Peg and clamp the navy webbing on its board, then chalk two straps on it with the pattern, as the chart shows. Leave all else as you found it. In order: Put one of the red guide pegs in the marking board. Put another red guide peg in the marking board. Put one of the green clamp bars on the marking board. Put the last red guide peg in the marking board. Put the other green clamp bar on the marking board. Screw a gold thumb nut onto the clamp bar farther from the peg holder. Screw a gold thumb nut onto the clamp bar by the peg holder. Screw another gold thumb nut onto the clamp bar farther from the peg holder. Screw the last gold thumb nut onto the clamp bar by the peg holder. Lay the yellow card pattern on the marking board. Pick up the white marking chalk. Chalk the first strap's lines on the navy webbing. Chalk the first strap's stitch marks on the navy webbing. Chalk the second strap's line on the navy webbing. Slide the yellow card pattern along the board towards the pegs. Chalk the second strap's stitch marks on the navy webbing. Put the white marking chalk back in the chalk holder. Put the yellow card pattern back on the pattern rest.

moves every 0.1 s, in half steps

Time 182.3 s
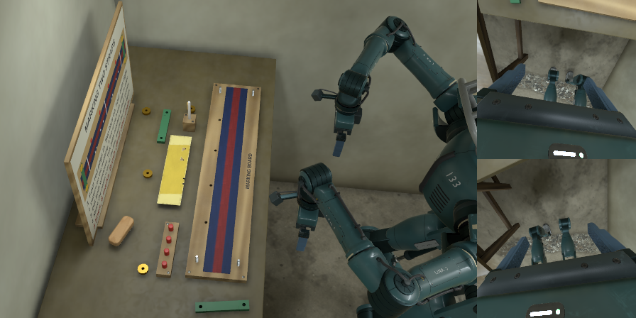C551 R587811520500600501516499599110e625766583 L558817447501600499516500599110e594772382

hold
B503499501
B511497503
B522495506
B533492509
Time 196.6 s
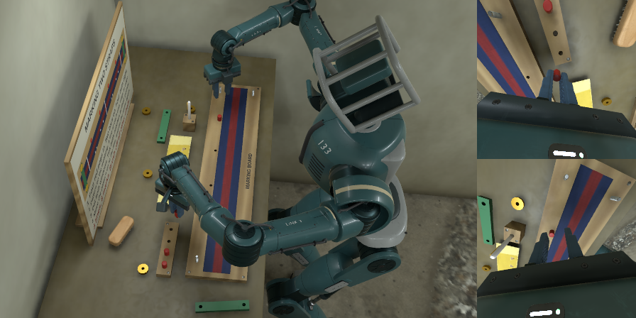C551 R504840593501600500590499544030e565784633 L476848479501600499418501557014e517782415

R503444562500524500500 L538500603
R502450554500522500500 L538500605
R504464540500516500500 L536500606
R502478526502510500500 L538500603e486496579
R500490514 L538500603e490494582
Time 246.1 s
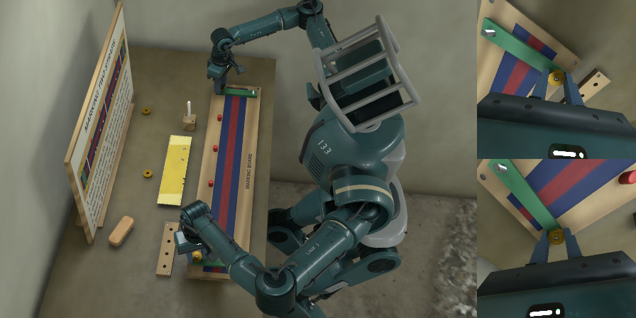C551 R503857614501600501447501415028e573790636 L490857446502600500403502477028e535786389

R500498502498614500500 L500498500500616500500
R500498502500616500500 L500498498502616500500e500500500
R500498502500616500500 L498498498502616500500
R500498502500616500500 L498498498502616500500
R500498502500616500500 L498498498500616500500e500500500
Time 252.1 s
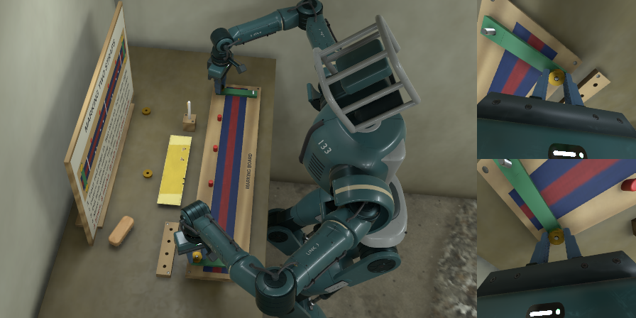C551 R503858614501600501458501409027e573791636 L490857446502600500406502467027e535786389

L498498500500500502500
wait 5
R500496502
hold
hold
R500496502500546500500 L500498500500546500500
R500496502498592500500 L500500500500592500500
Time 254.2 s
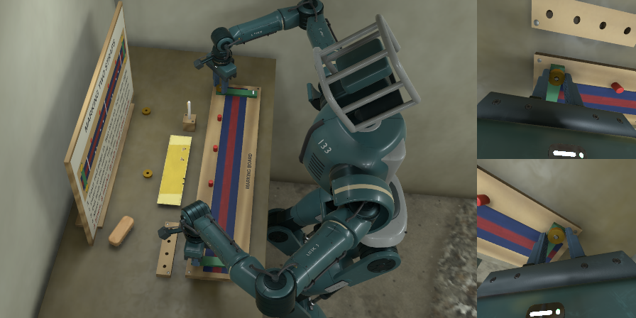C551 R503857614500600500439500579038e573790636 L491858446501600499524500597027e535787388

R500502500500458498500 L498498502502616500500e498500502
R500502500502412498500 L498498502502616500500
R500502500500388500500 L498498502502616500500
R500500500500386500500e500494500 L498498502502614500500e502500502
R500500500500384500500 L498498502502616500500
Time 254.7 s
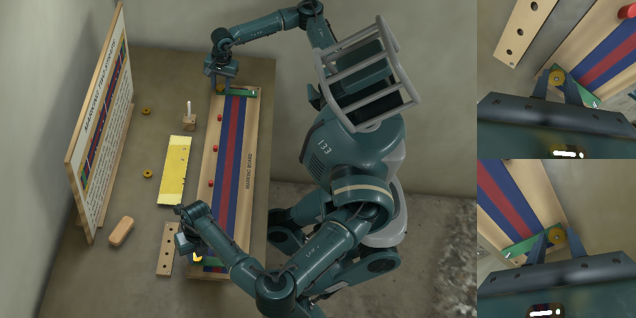C551 R503857614501600500405501530038e573791636 L490858445501600499592499539027e535788388

R498500500500384500500 L498498502502616500500
R502502500500384500500 L498498502502616498500e502500498
R500500500500384500500 L500498502502616498500
R500500500500382500500 L500498502502616498500
R500500500500382500500 L500498502502616498500e500496500
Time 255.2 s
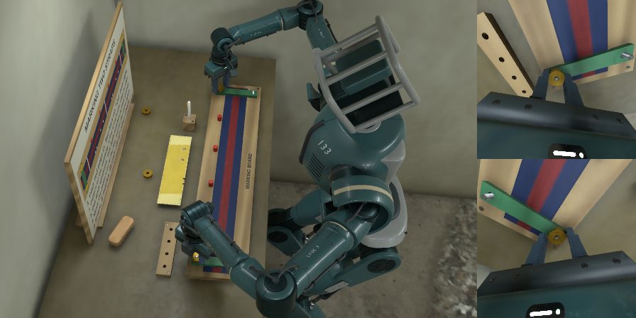C551 R503857614501600501433501426038e573791636 L490858446501600500574499433027e535788388

R500500500500384500500 L500498502502616500500
R500500500500384500500 L500498502500616500500
R500500500500384500500e500496498 L500498502500616500500
R500500502500384500500 L500498502502616500500
R500500500500384500500 L500498502502616500500
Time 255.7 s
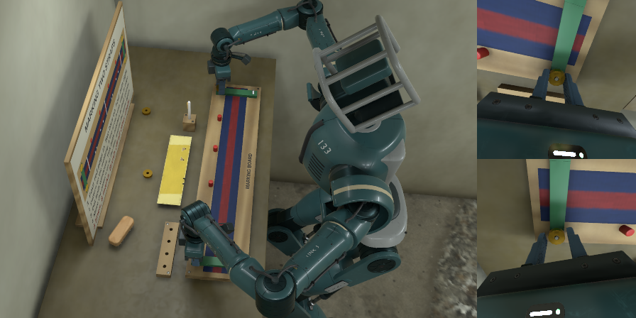C551 R503857614501600501529501404038e573790636 L490858446501600500481500402027e535788388

R500500500500382500500 L500498500502608500511e498498502
R500500500498382500500 L500498500502570500500
R500500500498382500500 L500500500500520500500
R500502500500384500500 L500504500500458500500
R500500500500384500500 L500502500500412500500
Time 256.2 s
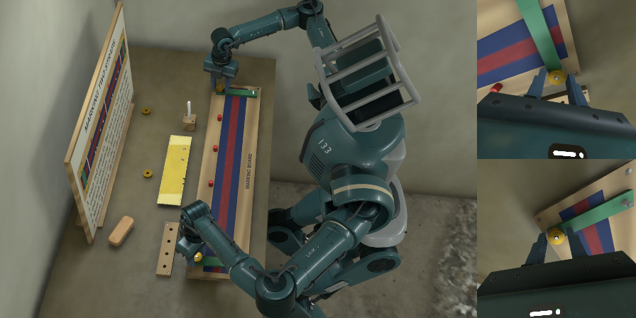C551 R503857614501600500597499477038e573790636 L490858446501600500445500417038e535788388

R500500500500384500500 L500500500500390500500e498498502
R500498500500384500500 L500500500500388500500
R500498500500382500500e500494500 L500498500500386500500e500500502
R500500500500392500479 L502500500500386500500
R500500500500428500500 L500500500500384500500e498496502
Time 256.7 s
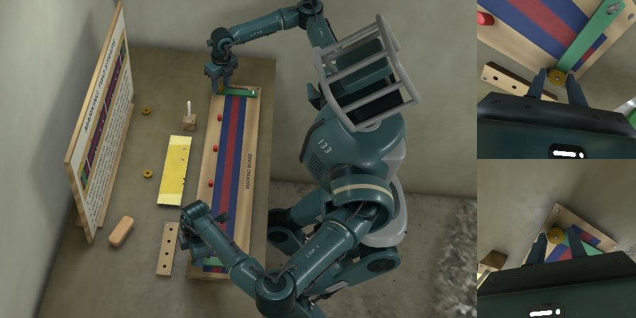C551 R503857614501600500570499571034e573790636 L490858446501600500540499409038e535788388

R500502500500476500500 L500500500500386500500
R500500502500534500500 L500498500500384500500
R500500502500580500500 L500500500500386500500e498498502
R500500502500602500500 L500502500500386500500
R500500502500606500500e502496498 L500500500500386500500
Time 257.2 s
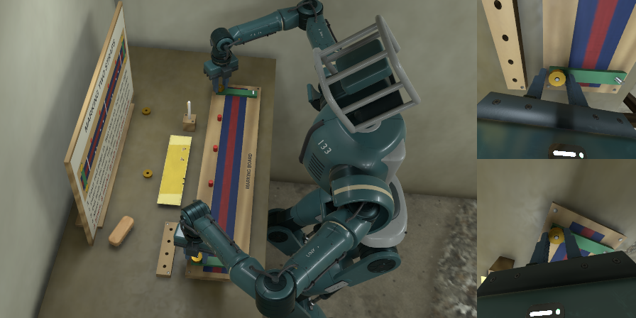C551 R503857614501600500589499545027e573791636 L490858446501600500599499486038e535788388

R500500502500608500500 L500498500500384500500
R500500502500608500500 L500500500500384500500
R500500502500606500500 L500500500500388500500e497496505
R502500502500606500500 L500500500500386500500
R502500502500608500500 L500498502500384500500
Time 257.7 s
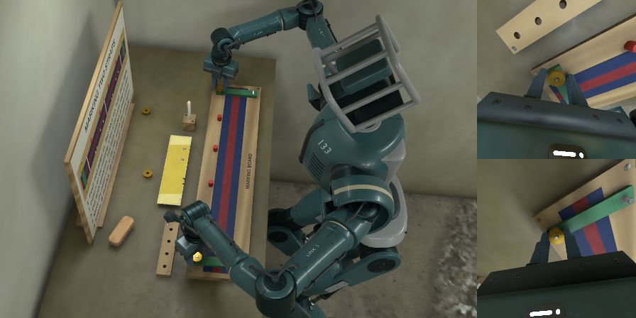C551 R503857614501600501593500463027e573791636 L490858446501600500571500570038e535787388

R502500502500608500500e500494498 L502500500500384500500e500500502
R502500502500608500500 L500500500500384500500
R502500502500606500500 L500500500500386500500
R502500502500608500500 L500500500500386500500e498498502
R502500502500608500500 L500500500500386500500
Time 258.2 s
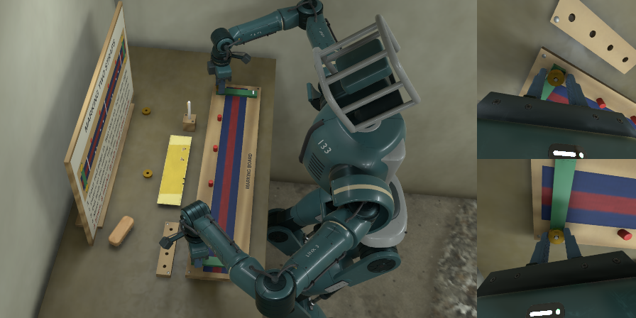C551 R503858614501600501516501401027e573790636 L490858446501600500468501595038e535788388

R502500502500608500500 L500498500500384500500
R502500502500606500500 L500500500500384500500e498496502
R502500502500606500500 L500500500500386500500
R502498502500600500500 L500498502500394500500
R502498500498566500500 L502500500500430500500
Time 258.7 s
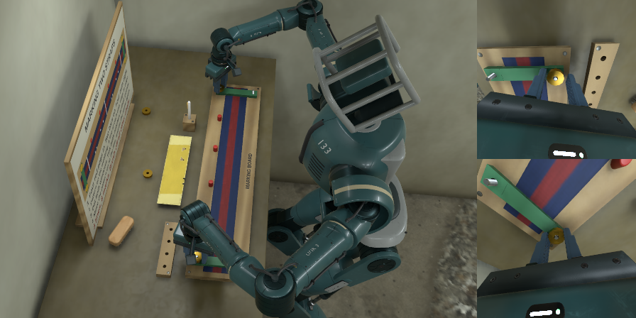C551 R503858614501600501438501422027e573791636 L490858446501600500405501532038e535787388

hold
R502498502500510500500
hold
R502498502500514500500 L500500500500500500479
R500498502500552500500e500494498 L500500500500498500500
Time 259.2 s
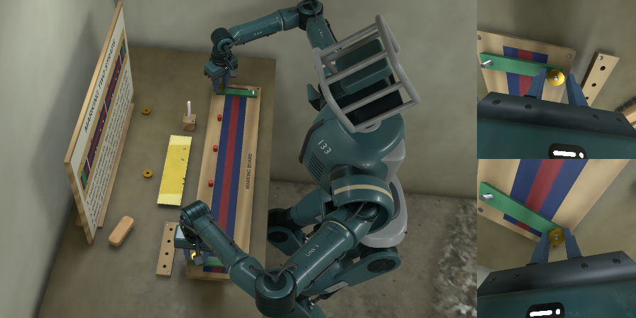C551 R503858614501600501424501435027e573791636 L490858446501600500401501511038e535787388

R500498502500592500500 L502500500500504500500
R500500502500614500500 L500500500500544500500
R502500502500618498500 L500500500500586500500e498498502
R502500500500618498500 L498500500500610500500
R502500500500610498518 L498500500500614500500
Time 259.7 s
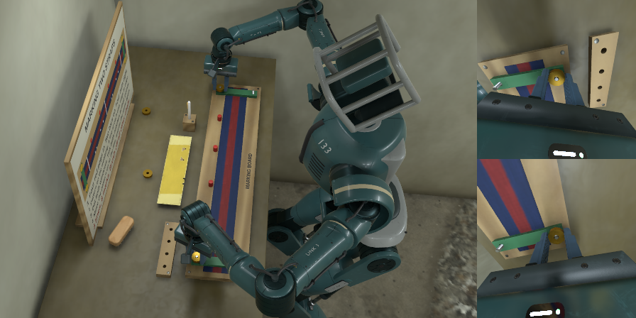C551 R503857614501600500401501510028e573791636 L490858446501600500412502548029e535787388

R500500500500574500500 L498500500502616500500
R500500500500530500500 L498498500502616500500e498498502
L498498500502616500500
R500500500 L498498500502614500500
L498498500502614500500e498500502
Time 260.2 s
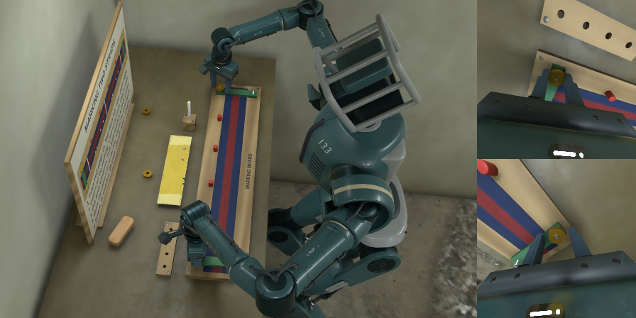C551 R503857614501600500414501551045e573791636 L491858446502600499496501600029e535788388

R500498500 L498498500502614502500
R498490500 L498498502502616502500
R496482499502498500500e498490498 L498498502502614500500e502504500
R485474492504490501500e485484494 L498498502502616500500
R470472486506478501500 L498498502502616500500e498496502
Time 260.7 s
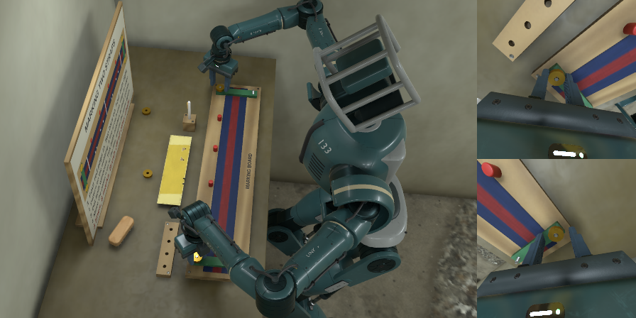C551 R502855614501600501413500550045e572789635 L490858446501600499583500555029e535788388

R448478478510460502500 L498498502502614500500
R426486469514446502500 L498498502502616500500
R413496461517438504500 L498498502502614498500
R413500461517438504500 L500498502502606498500e498496502
R443500474510460502500 L500498502500570500500
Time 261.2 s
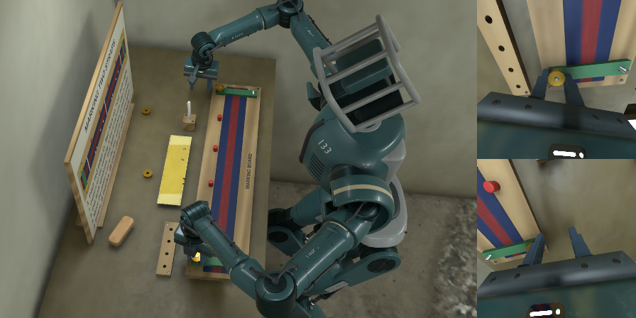C551 R483851606495599513400495504045e553784628 L490858446502600500587499451029e535788388

R478500489504484501500 L500498500500532500500
hold
hold
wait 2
R500500502
hold
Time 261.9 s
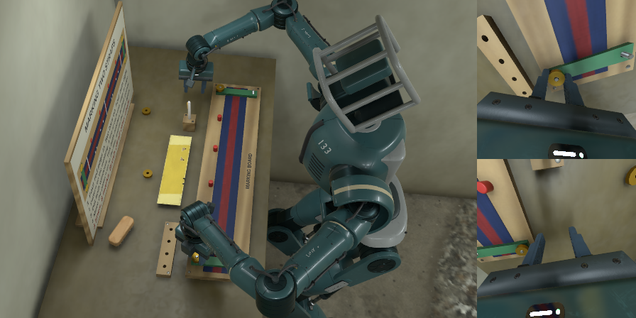C551 R480851604494599515400494496045e551783627 L490858446502600500579499439028e535788388

hold
hold
R461500484508472501500 L498498500500546500500
R428500468515450504500 L498498500500584500500
R441500471510458502500 L498498500500568500500
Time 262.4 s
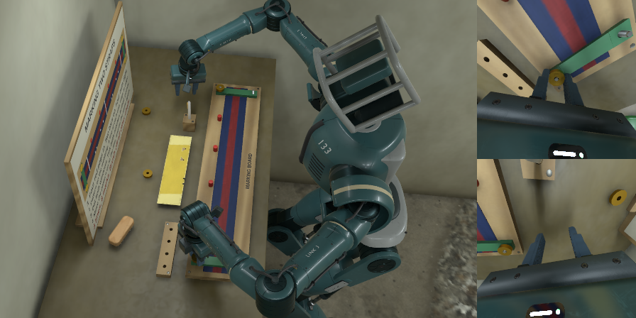C551 R471851600489598519403494475045e545783623 L490858446502600500554499416027e535788388

R478500489
hold
hold
R461500482509472503500 L500500502500550502500
R422500463515444504500e444492454 L500500502500596502500e500496502
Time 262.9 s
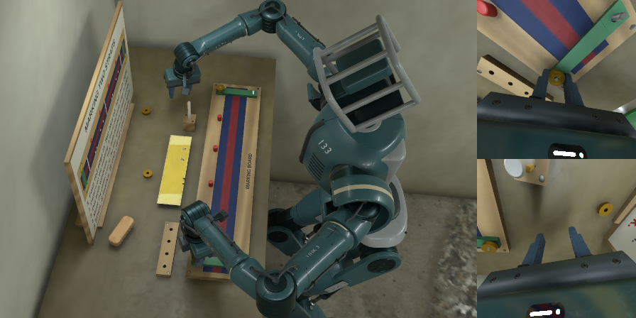C551 R465851598485597520409495459045e541783621 L490858446501600500532499405029e535789388

R404502454519432503500e434496441 L500500500502618500500
R409504459517434506500e443500444 L500500502502618498500
R420512466515442506500 L500500500500616500500
R435520473513454504500 L500500500500610500500
R459524486507470503500 L502500500500572500500
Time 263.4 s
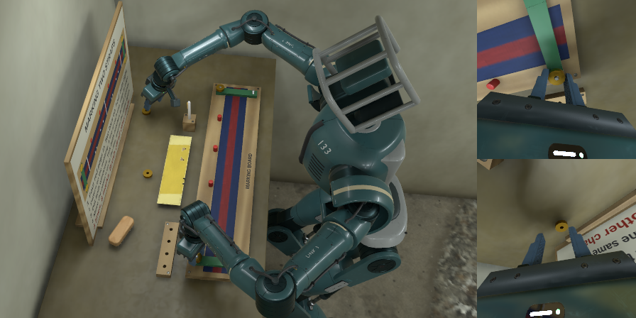C551 R445854589472593522440501420045e527783607 L490858446501600500440501420030e535789388

R479520495503484504500 L502500500500532500500
R492512499
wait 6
L502500500
hold
hold
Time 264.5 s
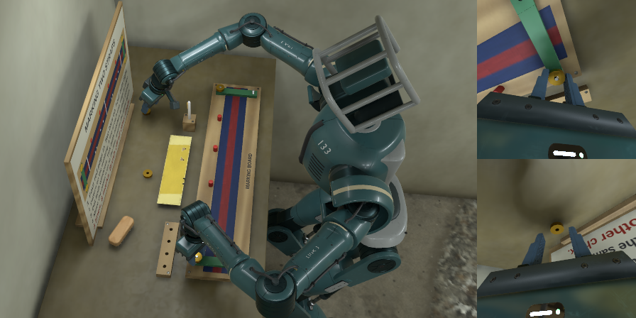C551 R443856589470593521443501418045e526785606 L490858446501600500435501424029e535789388

R496508503 L502500500500502500517
R493516505 L502498500
R489530506 L502490502500500500500
R487534506 L499480504500496498500e500486500
R489532506 L494472511500484498500e491482509
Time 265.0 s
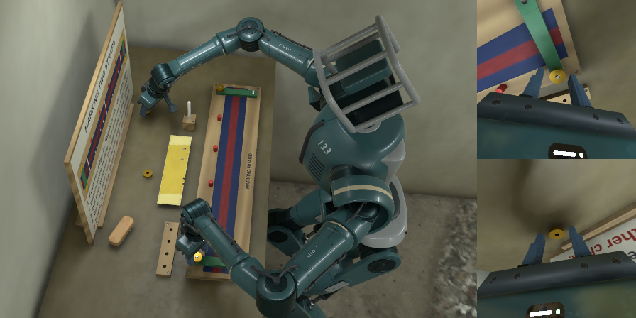C551 R441862590470593521443501418045e524788604 L490855446502600500436501423046e535788388

R491522505500500500460 L487470524499470496500e479482521
R496512503500500500460 L482478541499450494500e467486535
R498504500500500500460 L476488554499434492500
L471498561499424490500
L469498563499422492500
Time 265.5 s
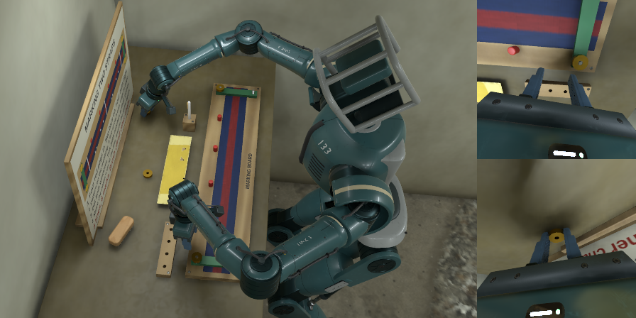C551 R440864591470593522443501418027e523790603 L485851457507600500477502403046e526785398

L469500563499420492500
L473500561499424492500e466500554
L481500537499452494500e479498536
L492500515500480498500e492494515
hold
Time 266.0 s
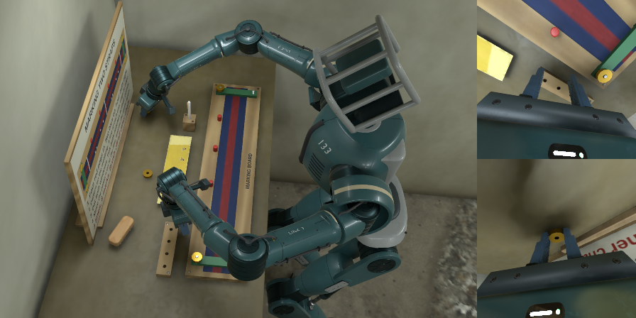C551 R440864591470593522443501418027e523790603 L480851468512599503527500404046e519785408

hold
R502490502500496500500 L488500526502468498500
R504478501500490500500 L476500552503436493500
R510458502500476502500 L468500570505420493500
R523444505500460500500 L468500568507420495500e482500543
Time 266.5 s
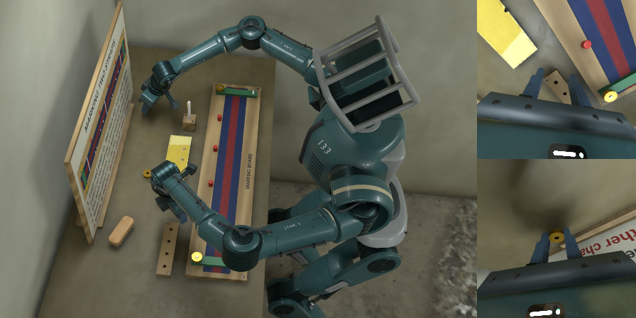C551 R441860591469593519450501413027e526788606 L476851477512599510559500419046e516786415

R537434506500442500500 L468500568507418495500
R550440509500430500500 L466498568507420495500
R560458511500424500500 L466498568509420495500
R571476514498422498500 L465500566510420497500e490496538
R581490516500422498500 L463500564510418499500
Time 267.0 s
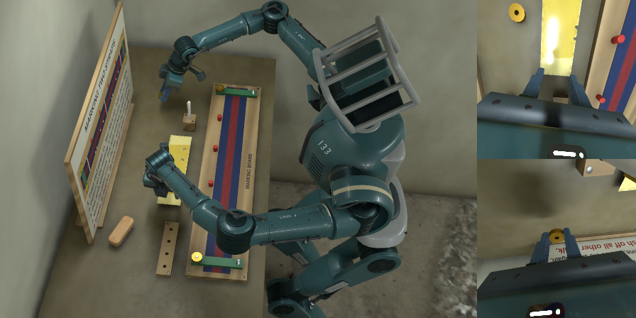C551 R457847593464593494516500401027e543785622 L466851496503597524599500486046e513787426

R588496519500422500500 L463498564509420503500
R590502519500422500500 L463500562509420503500
R592502520500420498500 L461498563509418503500
R592502520500422498500 L461500563511418504500e494486555
R592500520500422500500 L462504558509420505500e497484563
